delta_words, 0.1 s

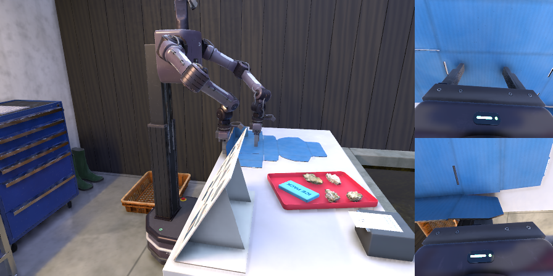R 82 517 1330, 0 100 0, -19 0 -98, 0. L 286 527 1509, 0 100 0, -25 0 -97, 90. Base. Camera 1342, -1 31 95, 100 2 0

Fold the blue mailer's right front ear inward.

R right 30 down 1 near 16 open 1 L right 1 down 8 away 2 tipaway 0 open 1 B500500500
